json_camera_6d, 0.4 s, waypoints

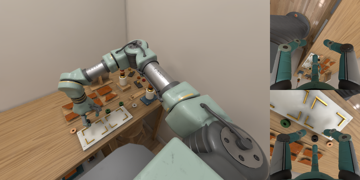R -241 152 549, 1 74 67, -78 42 -46, 56, tips 0 -36 147, 31 18 147, -31 18 147. L -381 232 121, 0 75 67, -99 10 -12, 55, tips 0 36 146, 31 -18 146, -31 -17 146. Base. Head -39 42. Camera 556, 0 -74 -67
{"right": {"position": [-0.241, 0.152, 0.549], "rotation": [0.626, 0.517, -0.584, -0.780, 0.422, -0.462], "gripper": 0.056, "thumb": [0.000, -0.036, 0.147], "index": [0.031, 0.018, 0.147], "middle": [-0.031, 0.018, 0.147]}, "left": {"position": [-0.381, 0.232, 0.121], "rotation": [0.154, 0.658, -0.737, -0.988, 0.100, -0.118], "gripper": 0.055, "thumb": [0.000, 0.036, 0.146], "index": [0.031, -0.018, 0.146], "middle": [-0.031, -0.017, 0.146]}, "base": [0.000, 0.000, 0.000], "head": [-0.676, 0.729]}

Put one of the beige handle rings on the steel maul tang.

{"right": {"position": [-0.341, 0.191, 0.533], "rotation": [0.626, 0.521, -0.580, -0.780, 0.417, -0.466], "gripper": 0.056, "thumb": [0.000, -0.036, 0.147], "index": [0.032, 0.018, 0.147], "middle": [-0.032, 0.018, 0.147]}, "left": {"position": [-0.381, 0.232, 0.121], "rotation": [0.155, 0.658, -0.737, -0.988, 0.100, -0.118], "gripper": 0.055, "thumb": [0.000, 0.036, 0.146], "index": [0.031, -0.018, 0.146], "middle": [-0.031, -0.017, 0.146]}, "base": [0.000, 0.000, 0.000], "head": [-0.675, 0.729]}
